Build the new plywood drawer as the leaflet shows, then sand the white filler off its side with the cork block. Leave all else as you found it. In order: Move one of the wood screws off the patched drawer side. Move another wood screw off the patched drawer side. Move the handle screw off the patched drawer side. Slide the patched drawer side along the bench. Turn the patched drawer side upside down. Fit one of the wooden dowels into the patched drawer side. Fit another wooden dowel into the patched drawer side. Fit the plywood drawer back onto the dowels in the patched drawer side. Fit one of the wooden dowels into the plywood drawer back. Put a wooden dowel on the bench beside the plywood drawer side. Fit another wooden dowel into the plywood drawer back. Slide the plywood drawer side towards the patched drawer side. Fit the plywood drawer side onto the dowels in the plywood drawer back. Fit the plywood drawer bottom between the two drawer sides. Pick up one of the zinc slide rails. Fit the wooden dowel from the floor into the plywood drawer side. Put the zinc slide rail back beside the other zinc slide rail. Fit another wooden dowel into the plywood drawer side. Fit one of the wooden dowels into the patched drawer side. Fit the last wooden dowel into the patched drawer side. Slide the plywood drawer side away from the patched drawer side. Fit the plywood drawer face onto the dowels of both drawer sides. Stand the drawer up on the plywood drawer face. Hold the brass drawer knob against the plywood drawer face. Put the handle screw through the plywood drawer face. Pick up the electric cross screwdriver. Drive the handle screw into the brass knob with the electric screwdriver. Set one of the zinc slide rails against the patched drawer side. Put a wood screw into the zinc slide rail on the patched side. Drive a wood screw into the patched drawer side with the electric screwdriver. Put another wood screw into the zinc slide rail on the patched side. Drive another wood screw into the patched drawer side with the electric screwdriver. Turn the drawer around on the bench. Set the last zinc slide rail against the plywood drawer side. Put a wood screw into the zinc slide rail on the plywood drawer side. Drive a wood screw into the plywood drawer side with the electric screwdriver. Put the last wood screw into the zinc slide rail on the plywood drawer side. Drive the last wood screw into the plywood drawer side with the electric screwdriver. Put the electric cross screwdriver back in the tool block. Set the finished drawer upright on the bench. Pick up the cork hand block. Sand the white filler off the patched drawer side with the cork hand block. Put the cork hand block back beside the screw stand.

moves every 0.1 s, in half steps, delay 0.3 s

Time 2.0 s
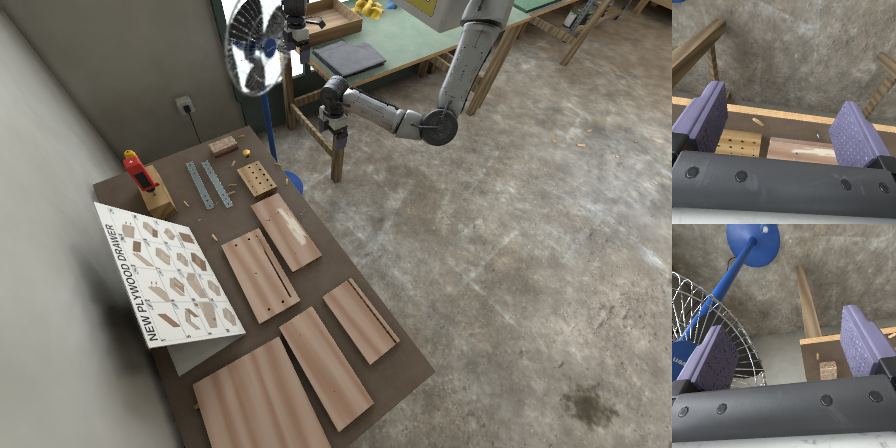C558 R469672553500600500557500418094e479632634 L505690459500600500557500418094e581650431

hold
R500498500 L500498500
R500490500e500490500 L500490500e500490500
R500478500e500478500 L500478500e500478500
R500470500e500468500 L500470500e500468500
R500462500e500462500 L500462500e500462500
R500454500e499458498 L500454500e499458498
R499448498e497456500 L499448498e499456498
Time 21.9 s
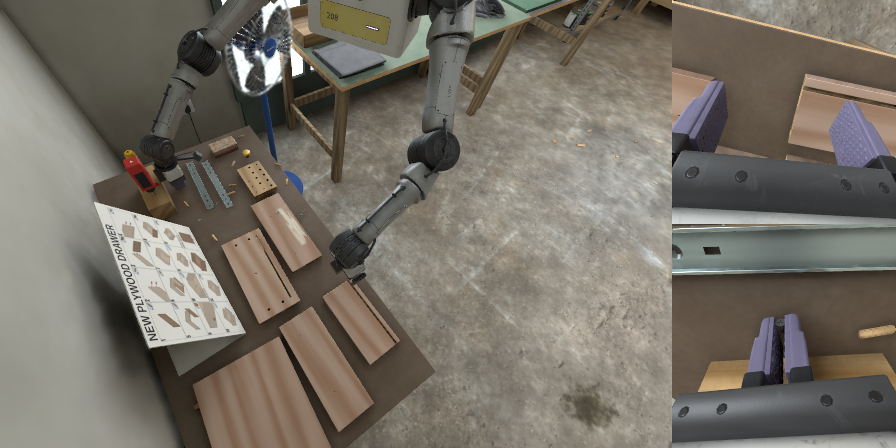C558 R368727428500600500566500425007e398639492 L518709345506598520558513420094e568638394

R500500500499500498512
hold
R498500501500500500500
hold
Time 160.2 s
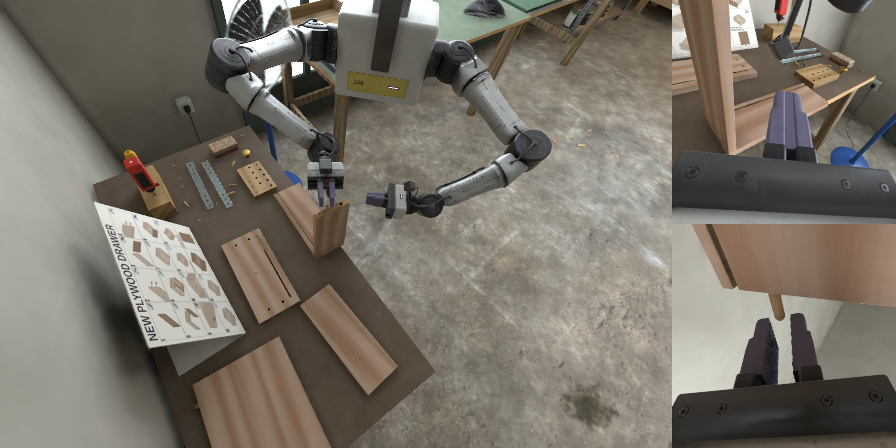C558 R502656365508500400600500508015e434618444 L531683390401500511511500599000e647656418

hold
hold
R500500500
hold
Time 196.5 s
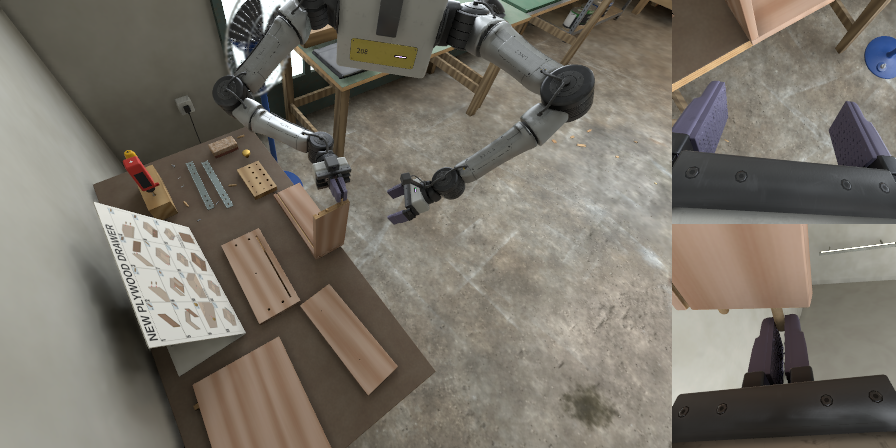C558 R512659372534498406594499534006e427653459 L551692388425567501509509599094e640606412

hold
R500492500e498488494
R501484502501500502500
R500480500
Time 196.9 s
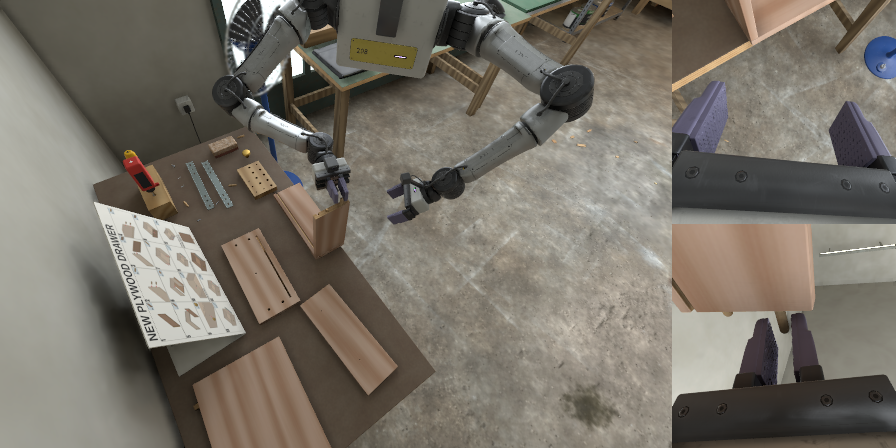C558 R511660372534499406594500534015e427653460 L550692388425567501509509599094e640606412

R502482499503500500485
R504488495
R505494489
R505498484
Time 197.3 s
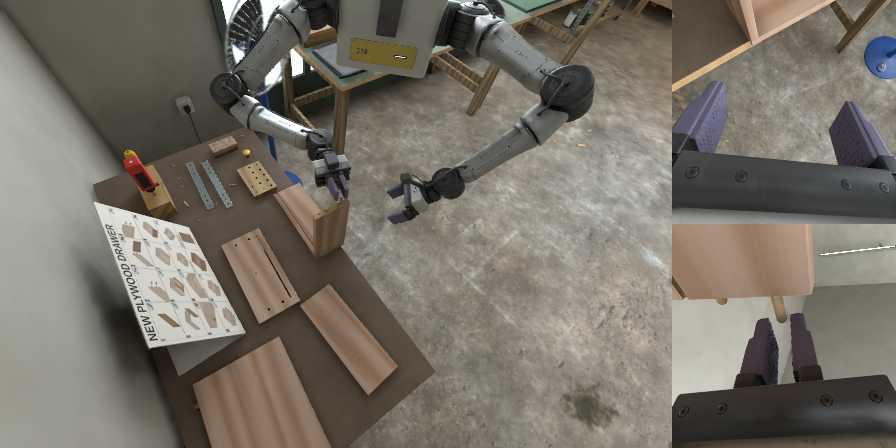C558 R511657372534500406594500534011e427650458 L550692388425567501509509599094e640606412

R507500485
R503500490
hold
R500500500
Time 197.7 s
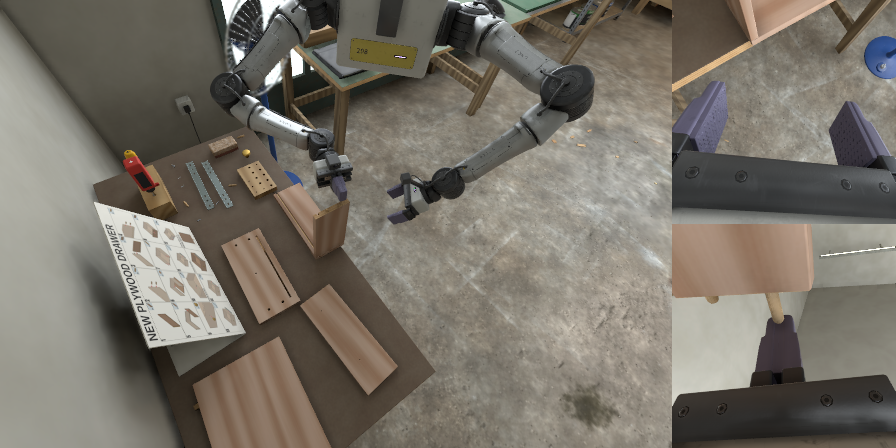C558 R512655369534500406594500534000e428649457 L551692388425567501509509599094e640606412

hold
hold
R500510500
R500518500
R500522500
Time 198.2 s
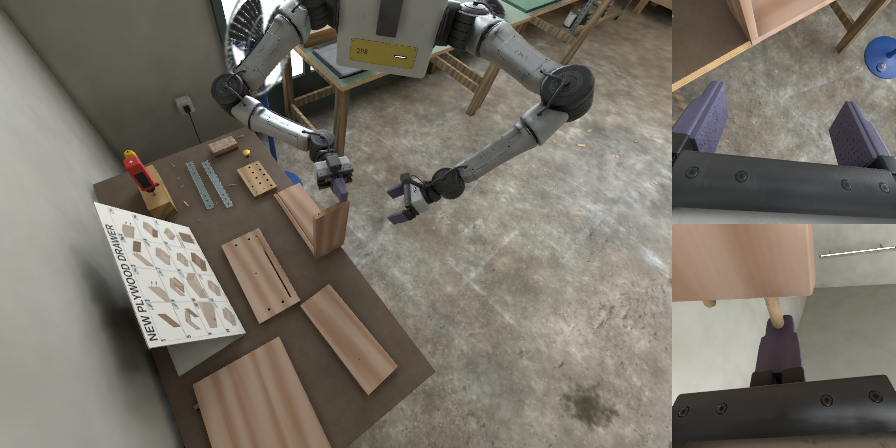C558 R513655368534500406594500534000e428649456 L551692388425567501509509599094e640606412

R500526503
R500530503e502510503
R500534503
R500532503
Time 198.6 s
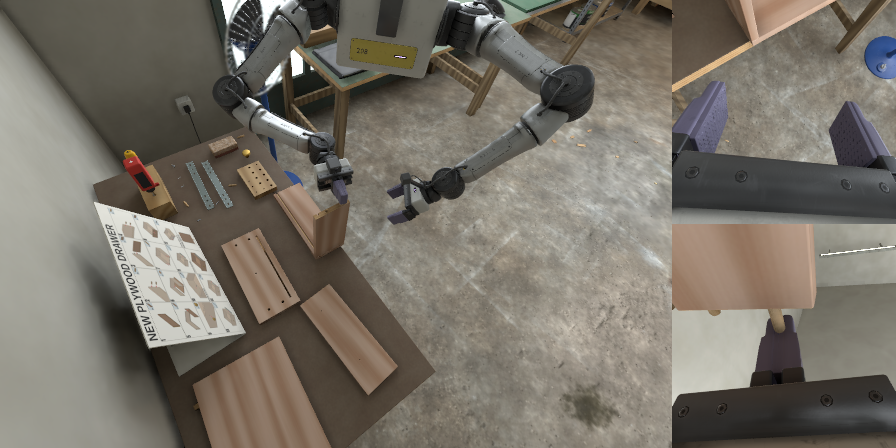C558 R513657368534499406594500534000e429651457 L550692388425567501509509599094e640606412

hold
hold
hold
R498536504
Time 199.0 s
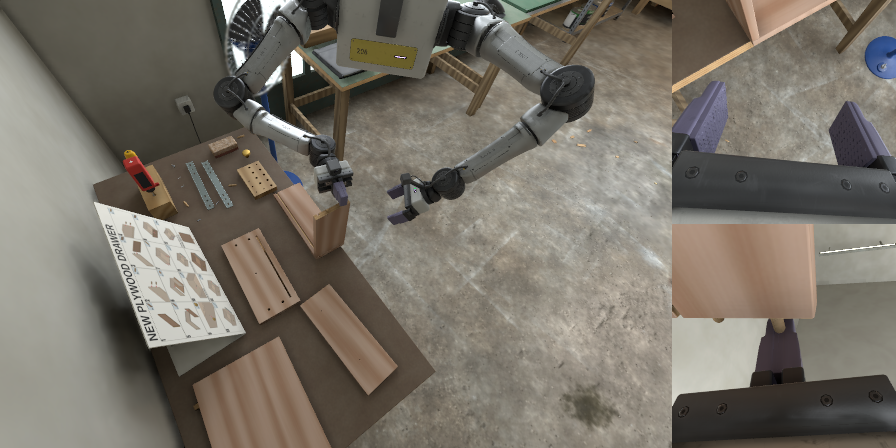C558 R513659368534498406594500534000e429652457 L550692388425567500509509599094e640606412

R498544507
R499548508
R499552508
R499552508
hold
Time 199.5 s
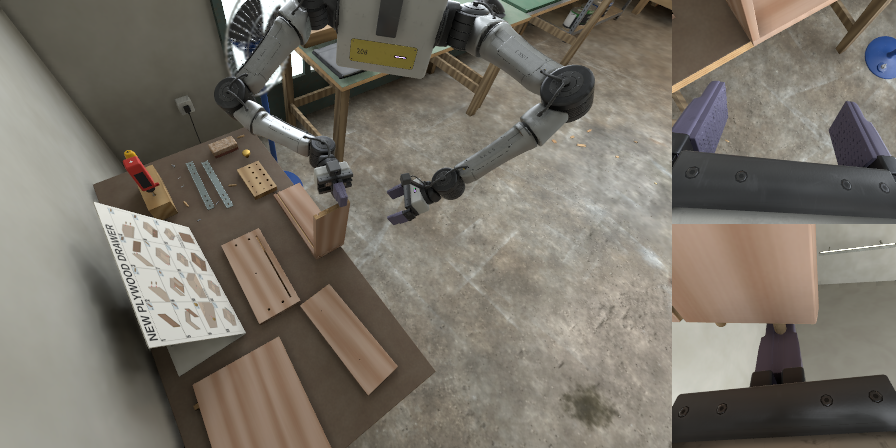C558 R513659368534498406594500534000e430653457 L550692388425566500509509599094e640606412

hold
hold
R497548510
R497550510
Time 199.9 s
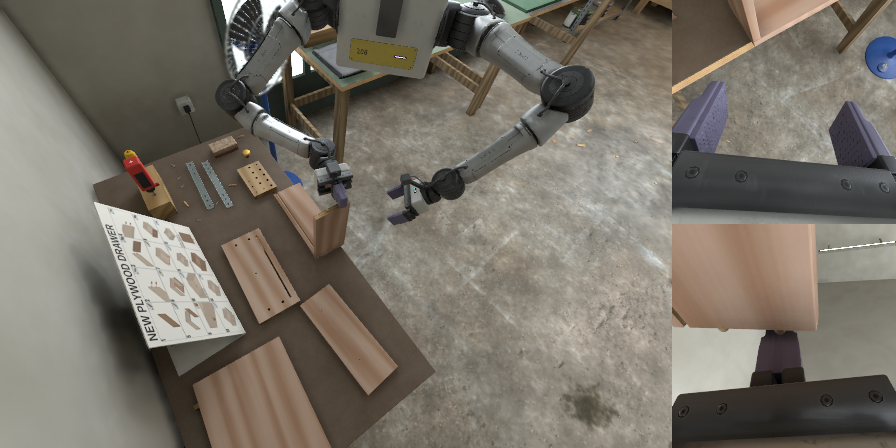C558 R513660368534497406594500534000e430655458 L550691388425566500509509599094e640606412

hold
hold
R497552510
R497554510
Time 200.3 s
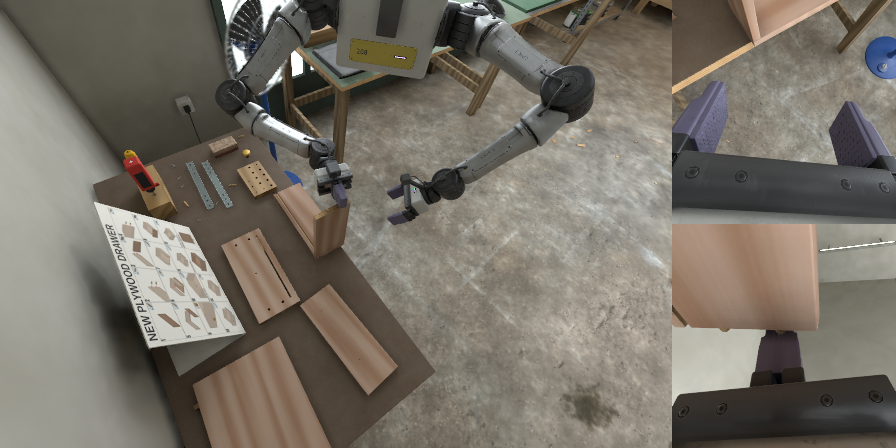C558 R513661368534497406594500534000e430655458 L550692388425566500509509599094e640606412

hold
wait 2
R497538510
R499522508e496488495
R499506506
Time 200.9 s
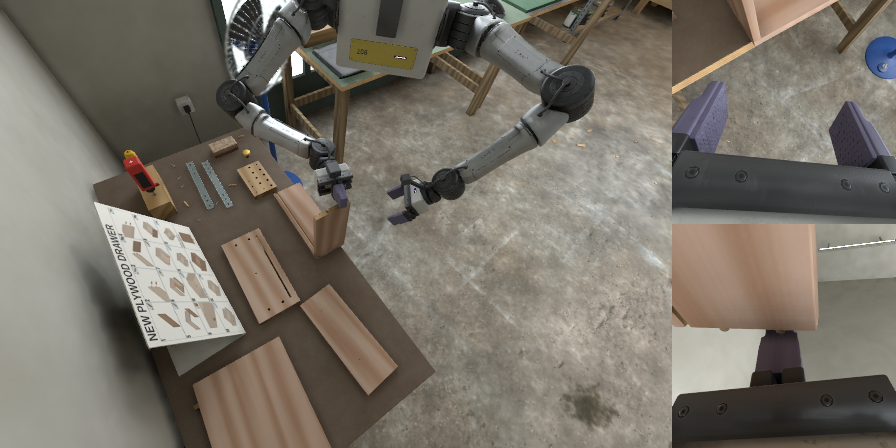C558 R513661368534496406594500534000e430655458 L550691387425566500509509599094e640606412

R501492502
R503488500
hold
hold
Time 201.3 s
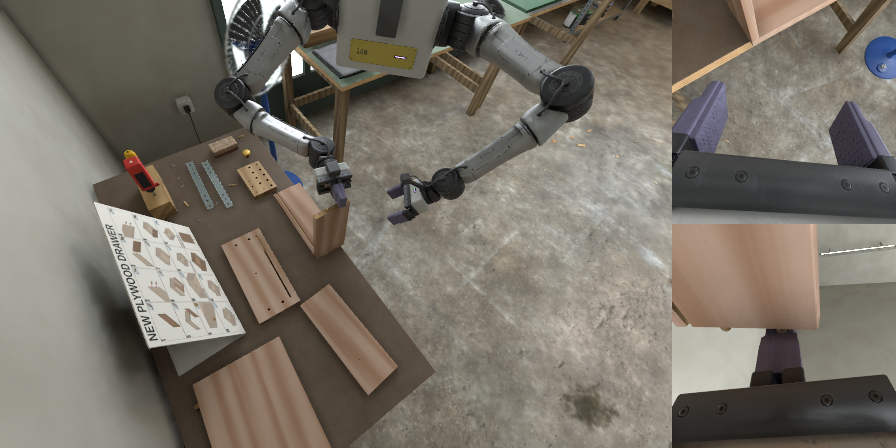C558 R512661368534499406594500534000e429653457 L550692388425566501509509599094e640606412

R500500500
R500500503 L501498502
R495498514 L500480500
R492492526 L500458500
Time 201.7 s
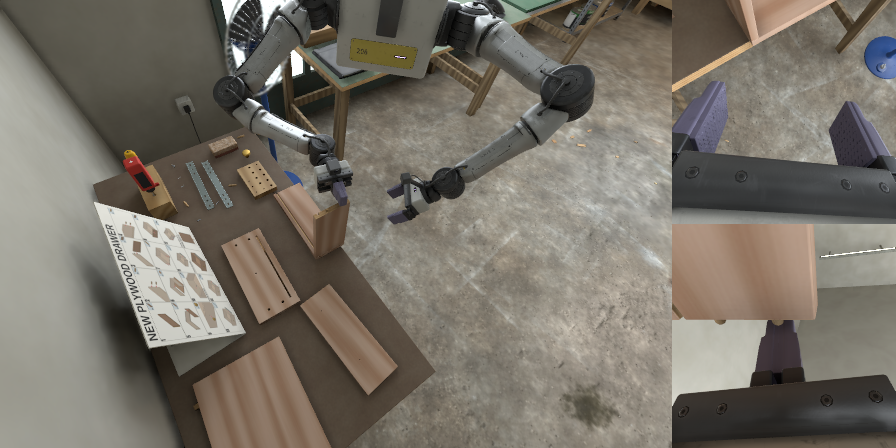C558 R513659368534500406594500534000e429652457 L550691388425567501509509599094e640605412

R494478539 L500432500e502438509
R502462550 L500414500e501418514
R519442553e486470495 L499404498e499414518
R533428552e499464481 L499402498e501418524
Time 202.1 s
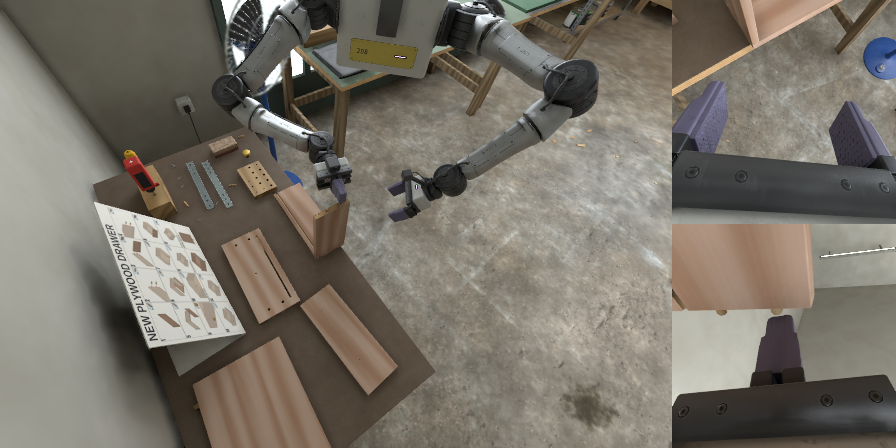C558 R512658371534500406594500534000e427651458 L551687389425566500509509599094e641601413

R539420550e507462472 L500402500e501420529
R541418552e512464469 L500406500e500424530
R539418550e518464467 L500424500
R541416552e524462462 L498444501
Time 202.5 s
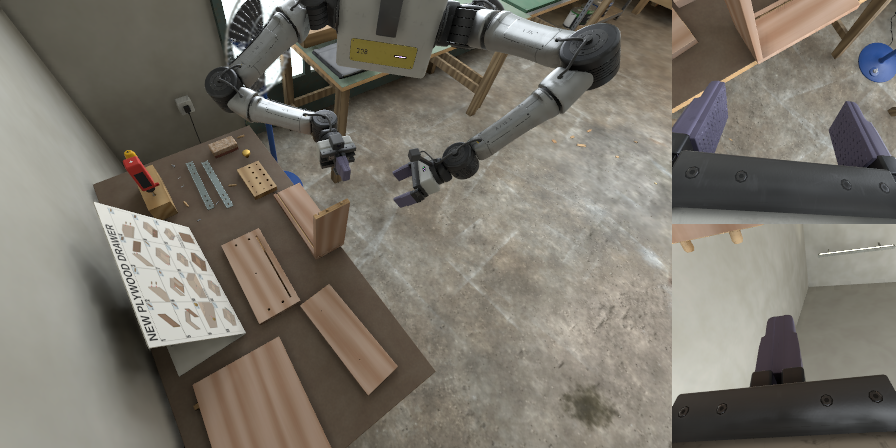C558 R515646382534500406594500534000e424645458 L551667388425566500508509599094e641584417

R539418550e528460460 L500472500
R539418553e535456457
R539418553e541452455
R539418550e553448454
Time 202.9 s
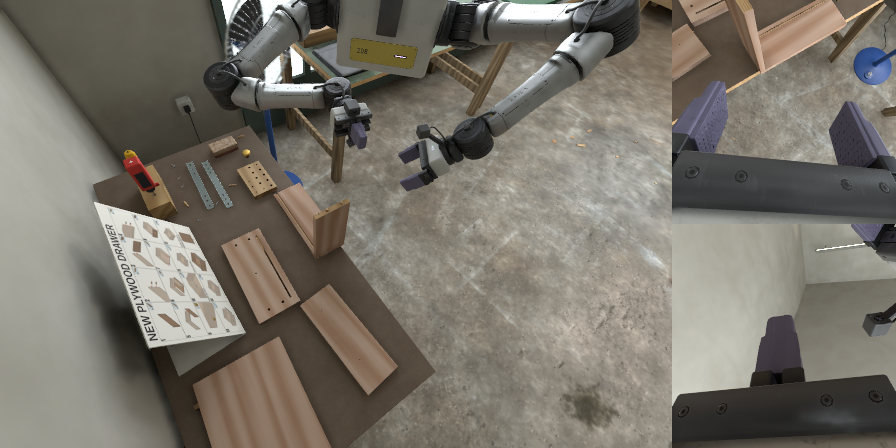C558 R524629394534500406594500534000e428637451 L551650388425567500508509599094e641571423

R539418550e556444454
R541418552e561440455
R539418553e565430460
R539418553
